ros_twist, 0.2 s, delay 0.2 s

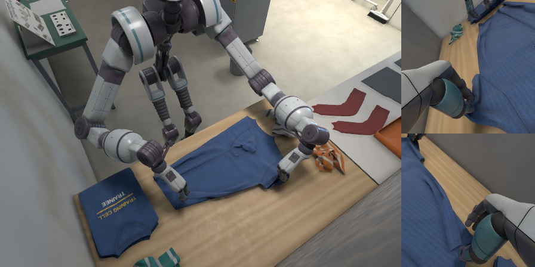R 635 -343 890, 0 0 -100, 98 18 0, 50, tips 22 23 153, 30 94 155, 6 94 154. L 856 114 883, 11 2 -99, -9 100 1, 0, tips 21 -47 154, 29 -65 155, 5 -61 155. Base. Camera 1043 -495 1971, -46 32 -83, 57 82 0

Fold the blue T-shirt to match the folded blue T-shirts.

right_twist: {linear: {x: 0.001, y: 0.008, z: -0.004}, angular: {x: 0.00, y: 0.00, z: -0.16}}
right_gripper: {position: 0.050}
right_thumb: {thumb_x: 0.000, thumb_y: 0.000, thumb_z: 0.000}
right_index: {index_x: 0.000, index_y: 0.000, index_z: 0.000}
right_middle: {middle_x: 0.000, middle_y: 0.000, middle_z: 0.000}
left_twist: {linear: {x: 0.000, y: 0.000, z: 0.000}, angular: {x: 0.00, y: 0.00, z: 0.00}}
left_gripper: {position: 0.000}
left_thumb: {thumb_x: 0.000, thumb_y: 0.000, thumb_z: 0.000}
left_index: {index_x: 0.000, index_y: 0.000, index_z: 0.000}
left_middle: {middle_x: 0.000, middle_y: 0.000, middle_z: 0.000}
cmd_vel: {linear: {x: 0.000, y: 0.000}, angular: {z: 0.00}}
